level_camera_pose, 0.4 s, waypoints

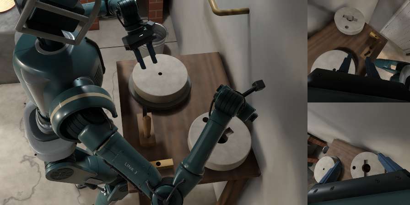R 281 846 608, 38 75 54, 69 15 -70, 110. L -10 891 819, 35 79 -50, -81 -1 -59, 40. Base. Camera 1148, 1 81 58, 100 -1 0
R570712402538575554569515430110 L498723455535579450419499441040 B500500500

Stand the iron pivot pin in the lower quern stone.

R577730382544588520533505406110 L494745429525591466420500440040
